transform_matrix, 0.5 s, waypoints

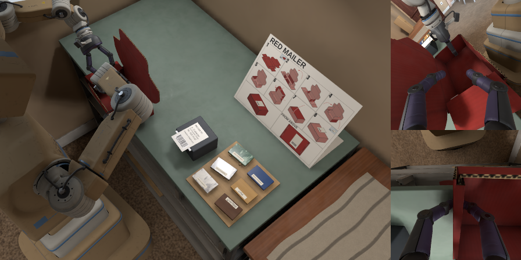R 408 -26 781, 15 -4 -99, 22 98 0, 7, tips 0 -10 147, 0 14 147. L 448 163 894, -18 -82 -54, -69 49 -53, 40, tips 0 29 145, 0 -28 146. Base. Camera -7 -754 1985, 39 37 -84, 69 -73 0
right matrix: -0.964 0.218 0.150 0.408 0.215 0.976 -0.036 -0.026 -0.155 -0.002 -0.988 0.781; gripper: 0.007; thumb: 0.000 -0.010 0.147; index: 0.000 0.014 0.147
left matrix: -0.700 -0.691 -0.181 0.448 -0.276 0.495 -0.824 0.163 0.659 -0.527 -0.537 0.894; gripper: 0.040; thumb: 0.000 0.029 0.145; index: 0.000 -0.028 0.146
base: 0.000 0.000 0.000

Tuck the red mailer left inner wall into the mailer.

right matrix: -0.963 0.219 0.155 0.408 0.218 0.976 -0.022 -0.026 -0.156 0.013 -0.988 0.780; gripper: 0.000; thumb: 0.000 0.006 0.138; index: 0.000 -0.010 0.135
left matrix: -0.993 0.017 -0.121 0.470 0.106 0.611 -0.784 0.240 0.060 -0.791 -0.608 0.883; gripper: 0.045; thumb: 0.000 0.031 0.146; index: 0.000 -0.031 0.146
base: 0.000 0.000 0.001
